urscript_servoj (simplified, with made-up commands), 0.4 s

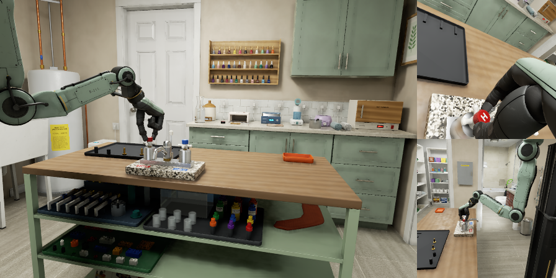R joints 25 -2 115 2 -76 -4, 520 -176 964, 0 0 -100, 93 -36 0, 9, tips 20 37 149, 21 76 150, 8 54 76, -14 51 68. Torso joints 786. Base. Camera -400 -786 1143, 92 35 -17, 36 -93 2
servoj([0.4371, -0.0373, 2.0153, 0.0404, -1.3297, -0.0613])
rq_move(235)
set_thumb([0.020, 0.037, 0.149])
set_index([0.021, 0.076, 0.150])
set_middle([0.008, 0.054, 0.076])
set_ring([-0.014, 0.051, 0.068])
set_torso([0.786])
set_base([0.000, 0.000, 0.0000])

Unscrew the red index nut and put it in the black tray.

servoj([0.5853, 0.0468, 1.9246, 0.4194, -1.4691, -0.6735])
rq_move(255)
set_thumb([0.021, 0.049, 0.145])
set_index([0.023, 0.062, 0.146])
set_ring([-0.013, 0.050, 0.068])
